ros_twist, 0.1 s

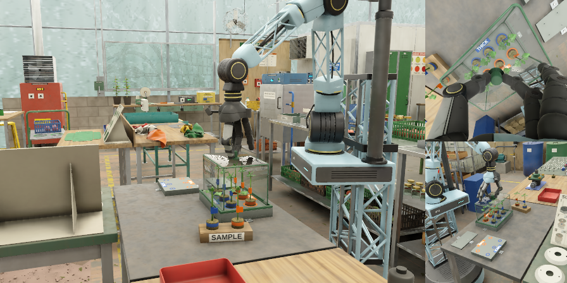R 462 256 207, -2 -5 -100, -45 -89 5, 20, tips 0 -22 176, 30 94 176, 0 21 178, -30 99 175. Base. Camera 549 1517 451, -1 -99 -16, -100 1 -1

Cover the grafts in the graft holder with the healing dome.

twist: {linear: {x: 0.000, y: 0.000, z: 0.000}, angular: {x: 0.00, y: 0.00, z: 0.00}}
gripper: {position: 0.022}
thumb: {thumb_x: 0.000, thumb_y: 0.000, thumb_z: 0.000}
index: {index_x: 0.000, index_y: 0.000, index_z: 0.000}
middle: {middle_x: 0.000, middle_y: 0.016, middle_z: 0.002}
ring: {ring_x: 0.000, ring_y: 0.000, ring_z: 0.000}
cmd_vel: {linear: {x: 0.000, y: 0.000}, angular: {z: 0.00}}
